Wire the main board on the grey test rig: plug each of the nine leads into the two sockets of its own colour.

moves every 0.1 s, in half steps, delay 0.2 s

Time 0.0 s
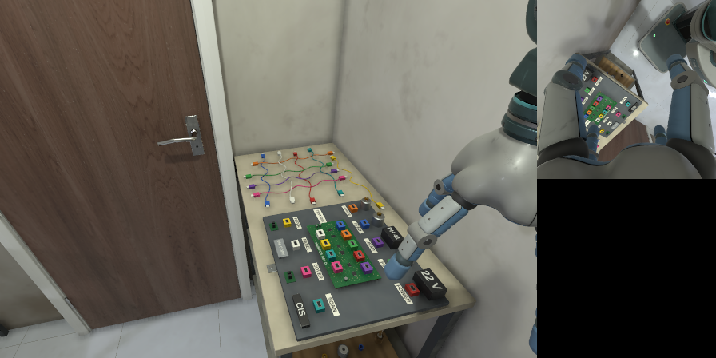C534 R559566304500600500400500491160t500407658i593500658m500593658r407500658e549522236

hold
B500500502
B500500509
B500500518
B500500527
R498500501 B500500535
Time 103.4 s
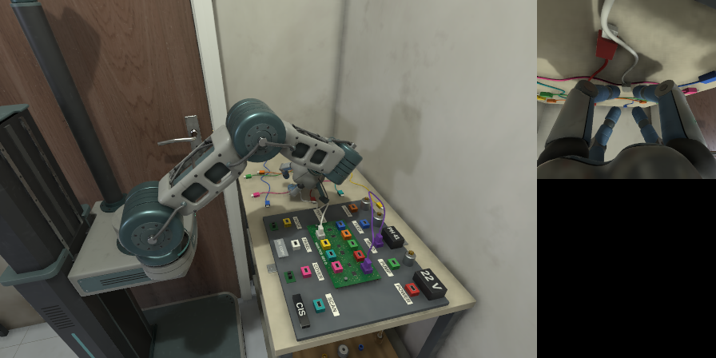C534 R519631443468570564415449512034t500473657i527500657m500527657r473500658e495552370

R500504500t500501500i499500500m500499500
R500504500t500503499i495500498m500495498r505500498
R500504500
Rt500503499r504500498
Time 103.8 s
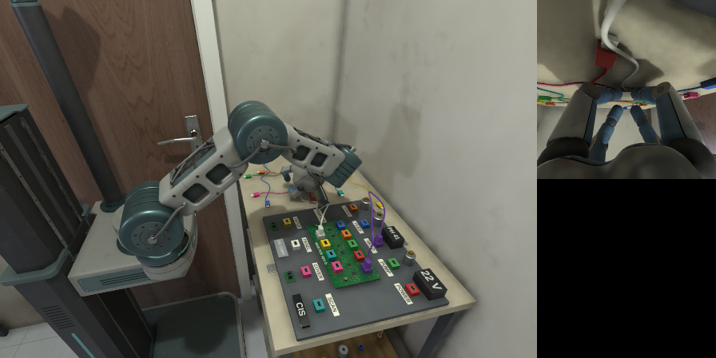C534 R519632443468570564415449512026t500478657i523500657m500522657r478500657e495553370

R500502500
hold
R500500500
R500498500
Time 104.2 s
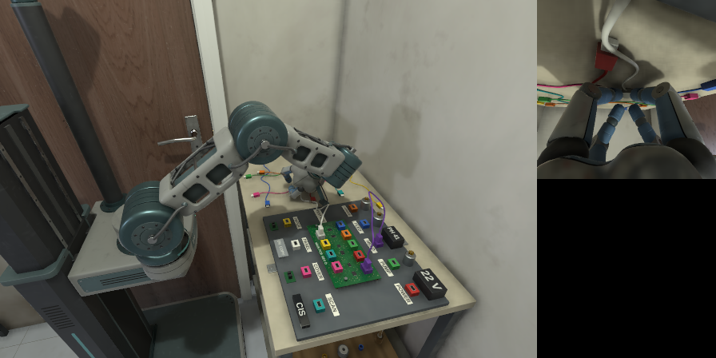C534 R519633443468570564415449512021t500479657i521500657m500518655r482500656e495553370

hold
R500496500
R500496500
R500494500
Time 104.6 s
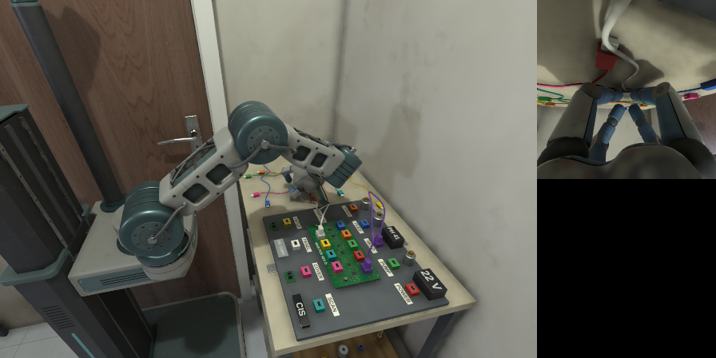C534 R519632443468570564415450512021t500479657i521500657m500518655r482500656e495552370

R500492500e497504497
R500490500
R498488499
R499484502
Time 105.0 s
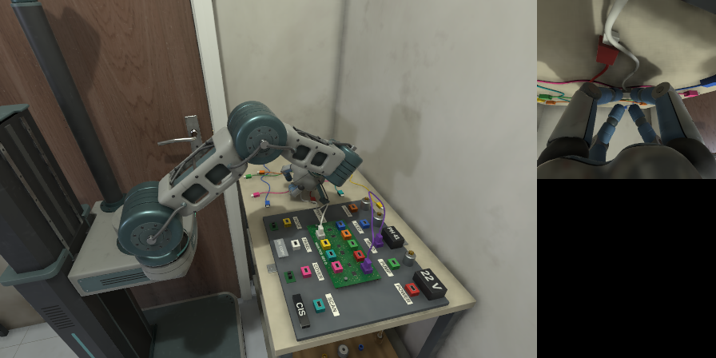C534 R519630442468570564415450512021t500479657i521500657m500518655r482500656e494553369

R499482502
R500482500
R500488500
hold
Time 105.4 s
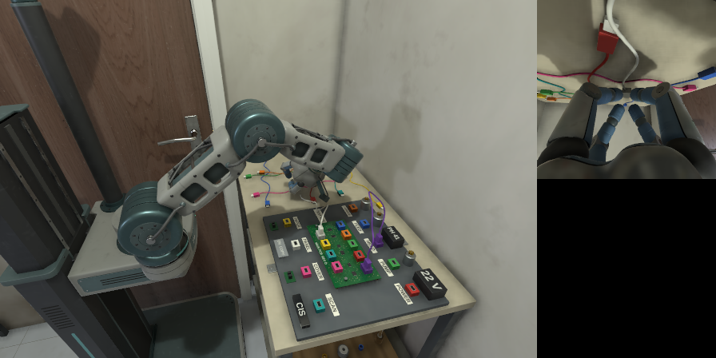C534 R519627443468570564415450512021t500479657i521500657m500518655r482500656e494551369

hold
hold
R503490488483520502500
R507482481468538502500
R506476477463546500500
